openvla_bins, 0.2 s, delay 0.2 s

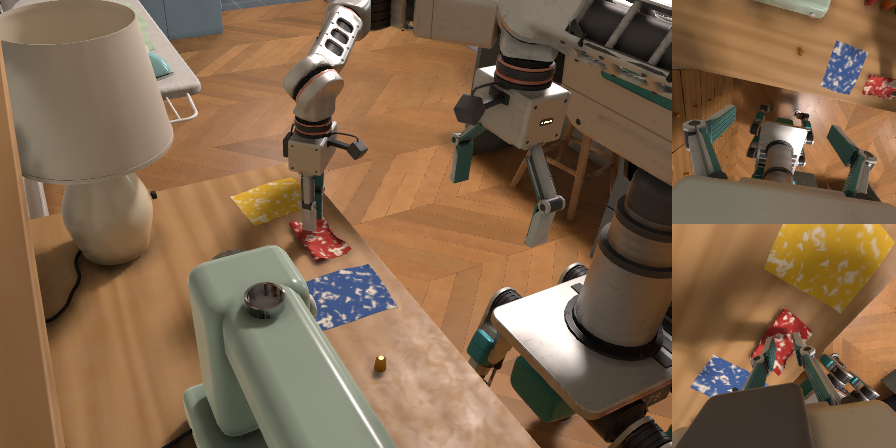R -44 -16 1165, -3 81 59, 27 -56 78, 30. L 205 -18 801, -3 81 59, -44 -54 72, 144. Camera 1483, 3 -81 -59

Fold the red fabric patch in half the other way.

125 124 132 131 88 100 53 128 128 128 128 128 128 255
